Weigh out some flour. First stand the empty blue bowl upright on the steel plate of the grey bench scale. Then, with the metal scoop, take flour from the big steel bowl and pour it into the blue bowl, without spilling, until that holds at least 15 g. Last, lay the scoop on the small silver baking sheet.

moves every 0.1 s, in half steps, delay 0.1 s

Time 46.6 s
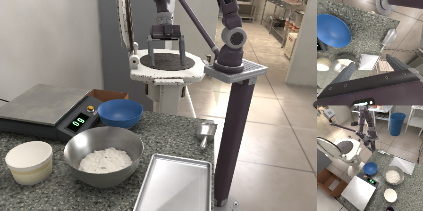C528 R513583488512585449597501524110e545480513

hold
R496502502502498502500
R493506505505494505500
R483512512507490511500
R472520520512484519500
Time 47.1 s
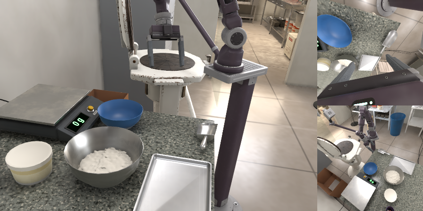C528 R511584489510587452596504528110e545480513

R463530529515480522500
R458536534517478524500
R454542536517478526500
R452546536519478526460
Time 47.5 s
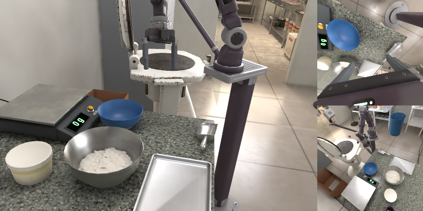C528 R504591495503592462590515542110e541482512

R452552538520478528460
R450556538520478528463
R452558538520476528500
R452560536519476526500
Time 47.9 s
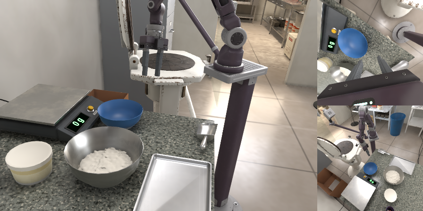C528 R495600501493596471580522555052e536485512

R454562532520478528500
R455564530520478528500
R459566523518478528500
R462566519517478526500
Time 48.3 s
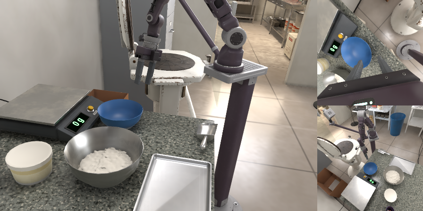C528 R486614507478596482564528572052e525493515

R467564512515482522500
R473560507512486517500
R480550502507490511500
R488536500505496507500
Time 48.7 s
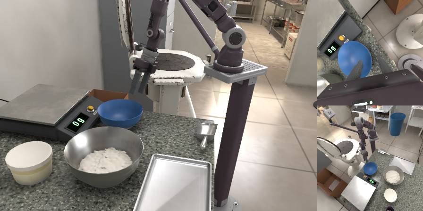C528 R480625509469594487552528580052e515502519

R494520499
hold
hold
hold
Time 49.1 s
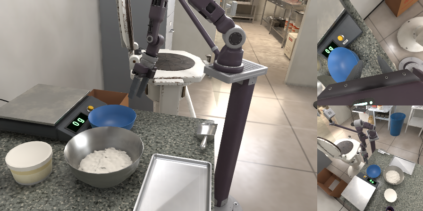C528 R479628509467594488552528581052e513505519

R493498493500496500500
R486496484500490500500
R472494471500484500500
R463492462500480500500
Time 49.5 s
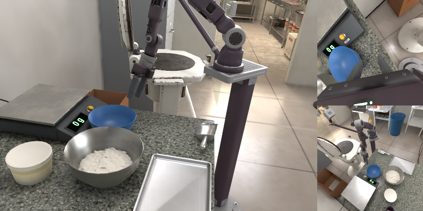C528 R478627507468594487548528583052e513505518

R461496459500478500500
R465500462500478500500
R476506471500484500500
R484508482500490500500
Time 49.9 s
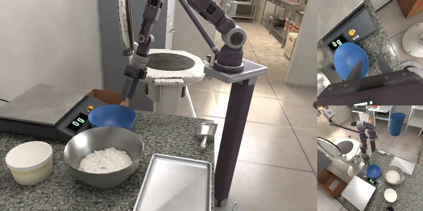C528 R470627499471594482535528589052e512507511

hold
hold
hold
R498506496
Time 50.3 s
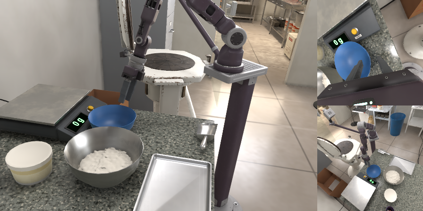C528 R469628498471594482534528590052e511508511

R495516493
R492526487
R490532487500500500493
R490534487
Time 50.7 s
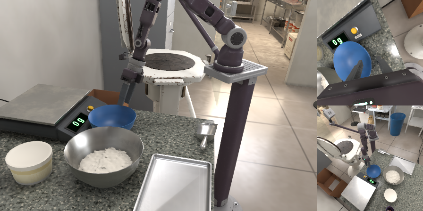C528 R468632496471594482534528590052e509511509

R491532489500500502488
R495530491
R497528492
R497522494
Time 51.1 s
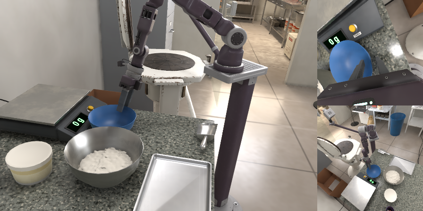C528 R466638494471594482534528590040e506517508

R498516496
R498508496
hold
hold
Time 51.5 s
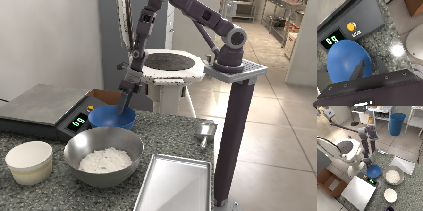C528 R466640493471594482534528590040e505519508

R500500502500500500460
hold
hold
hold
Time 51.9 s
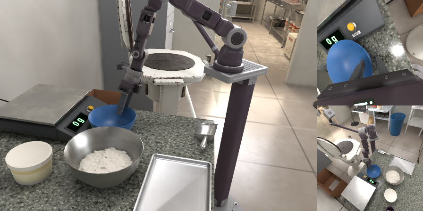C528 R466640494471594482534528590039e504519508

hold
hold
hold
hold
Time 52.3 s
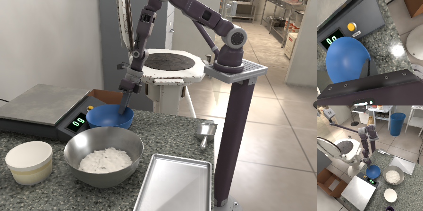C528 R466640494470594482533528590003e505519508

hold
hold
R500488500
R496470500
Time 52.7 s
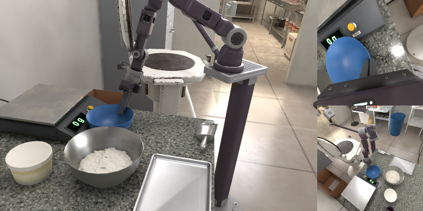C528 R466640494471594482534528590003e505518508

R488438501498504500500
R478414505498508500500
R465402510498514500500
R449402514498520500500
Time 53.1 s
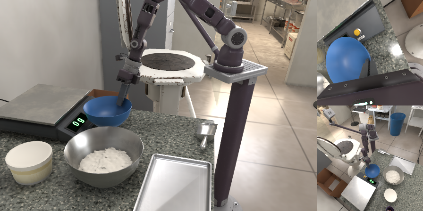C528 R463626495471594483538528588003e511508504

R434412520498526502500
R418422524500530502500
R407440528500532502500
R397456529500532504500
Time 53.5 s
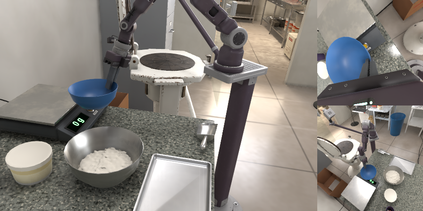C528 R451612499469594488552527581003e515505499

R393478532499532504500
R395492531499532504500
R405508530499532504500
R415518527499530504500
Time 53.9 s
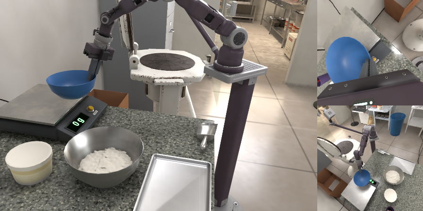C528 R429608505467594497571527566003e506520496

R432528523499526504500
R446532517499520504500
R461534511499514504500
R475532507499508504500
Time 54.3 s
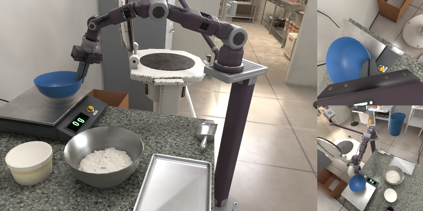C528 R418614509467594502579527555003e500535498

R486526504
R492518503498502502500
hold
R498502500
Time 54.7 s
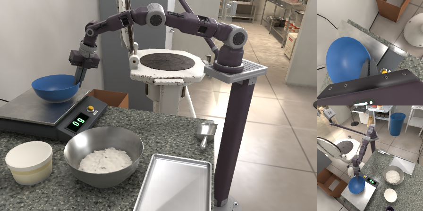C528 R416617510466594502580528553003e499539498

hold
hold
R500500500
R500506500
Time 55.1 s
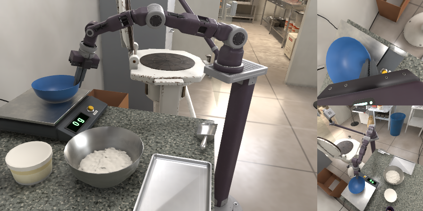C528 R416618510466594502580528553003e498539499

R498510500
R498512500
R498512500
R502498500
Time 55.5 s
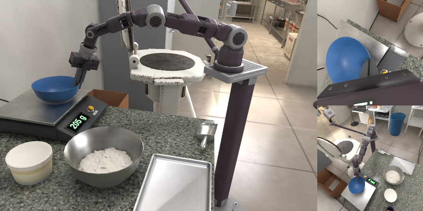C528 R416619510464593502580529553003e498540498

hold
hold
hold
hold
